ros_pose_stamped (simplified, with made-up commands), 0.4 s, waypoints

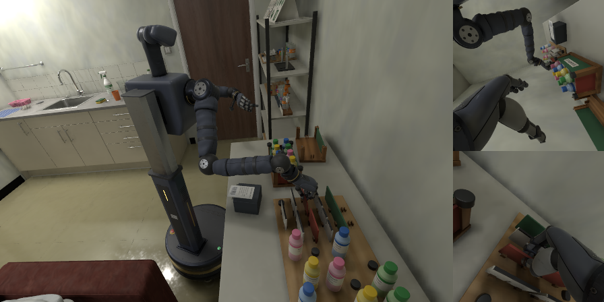R -59 -704 879, 0 0 -100, 37 -93 0, 0, tips 15 38 123, 23 51 125, 6 51 125, -10 40 60, -21 39 54. L 387 -333 1074, -4 -96 -28, 98 1 -18, 96, tips 15 12 123, 21 -106 124, 4 -106 125, -13 -107 122, -28 -104 102. Base. Camera -756 -765 1572, 73 42 -54, 42 -90 -13
right_pose: {position: {x: -0.0590, y: -0.7037, z: 0.8790}, orientation: {x: 0.982, y: 0.189, z: -0.001, w: 0.001}}
right_gripper: {position: 0.0000}
right_thumb: {thumb_x: 0.0148, thumb_y: 0.0376, thumb_z: 0.1234}
right_index: {index_x: 0.0231, index_y: 0.0508, index_z: 0.1245}
right_middle: {middle_x: 0.0065, middle_y: 0.0509, middle_z: 0.1254}
right_ring: {ring_x: -0.0099, ring_y: 0.0405, ring_z: 0.0597}
right_little: {little_x: -0.0211, little_y: 0.0394, little_z: 0.0541}
left_pose: {position: {x: 0.3867, y: -0.3326, z: 1.0738}, orientation: {x: 0.521, y: 0.608, z: -0.470, w: 0.371}}
left_gripper: {position: 0.0960}
left_thumb: {thumb_x: 0.0151, thumb_y: 0.0120, thumb_z: 0.1231}
left_index: {index_x: 0.0211, index_y: -0.1057, index_z: 0.1242}
left_middle: {middle_x: 0.0040, middle_y: -0.1062, middle_z: 0.1253}
left_ring: {ring_x: -0.0125, ring_y: -0.1069, ring_z: 0.1215}
left_little: {little_x: -0.0281, little_y: -0.1044, little_z: 0.1022}
base: {forward: 0.0000, left: 0.0000, turn_left: 0.000}

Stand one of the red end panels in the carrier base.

right_pose: {position: {x: -0.0558, y: -0.7054, z: 0.9280}, orientation: {x: 0.980, y: 0.197, z: 0.000, w: -0.001}}
right_thumb: {thumb_x: 0.0228, thumb_y: 0.0839, thumb_z: 0.0917}
right_index: {index_x: 0.0172, index_y: 0.0283, index_z: 0.1112}
right_middle: {middle_x: 0.0032, middle_y: 0.0251, middle_z: 0.1072}
right_ring: {ring_x: -0.0099, ring_y: 0.0418, ring_z: 0.0565}
right_little: {little_x: -0.0213, little_y: 0.0408, little_z: 0.0521}
left_pose: {position: {x: 0.3867, y: -0.3323, z: 1.0739}, orientation: {x: 0.521, y: 0.607, z: -0.470, w: 0.372}}
